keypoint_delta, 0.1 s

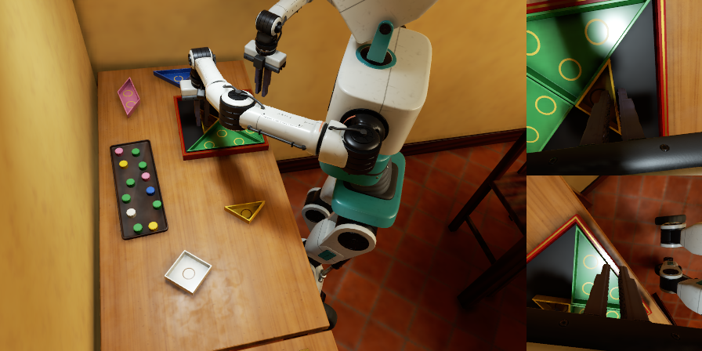R 75 978 1131, 0 100 0, 85 0 -52, 14. L -122 1062 1055, -2 100 -1, -97 -2 -23, 14. Base. Camera 1096, 6 79 62, 100 -8 0

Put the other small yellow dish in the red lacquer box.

R500500500 L500494500 B500500500
